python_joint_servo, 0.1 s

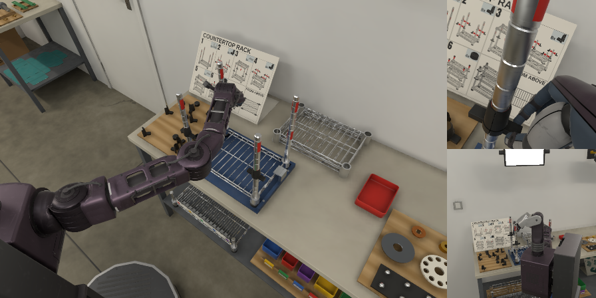R joints 80 79 -71 58 83 -54 36, 507 -612 195, 30 25 -92, 64 -77 0, 4, tips 13 27 104, 13 50 106, 5 37 57, -9 35 50, -18 34 46. Torso joints 583. Base. Camera -331 -496 934, 64 -6 -76, -17 -98 -6
arm.servo_j([1.391, 1.386, -1.233, 1.006, 1.443, -0.946, 0.629])
arm.gripper.move(0.004)
arm.move_thumb(0.013, 0.027, 0.104)
arm.move_index(0.013, 0.050, 0.106)
arm.move_middle(0.005, 0.037, 0.057)
arm.move_ring(-0.009, 0.035, 0.050)
arm.move_little(-0.018, 0.034, 0.046)
torso.move(0.583)
base.move(0.000, 0.000, 0.000)

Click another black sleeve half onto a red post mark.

arm.servo_j([1.383, 1.472, -1.213, 1.061, 1.501, -0.958, 0.573])
arm.gripper.move(0.005)
arm.move_thumb(0.013, 0.025, 0.104)
arm.move_index(0.013, 0.052, 0.106)
arm.move_middle(0.005, 0.037, 0.056)
arm.move_little(-0.018, 0.034, 0.045)
base.move(0.000, 0.000, -0.001)
